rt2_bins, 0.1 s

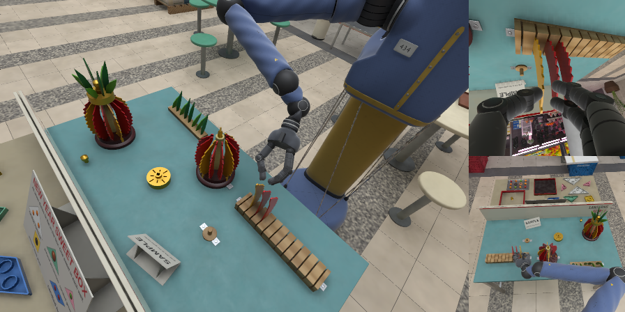R 746 -143 190, 75 24 -61, -14 97 21, 13, tips 0 -18 176, 15 17 178, -15 17 178. Base. Camera 1217 13 813, -55 -36 -76, -67 74 13

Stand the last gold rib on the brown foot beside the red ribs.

0 131 127 124 128 128 128 234 128 128 128 128 128 128 128 128 128 128 128 128
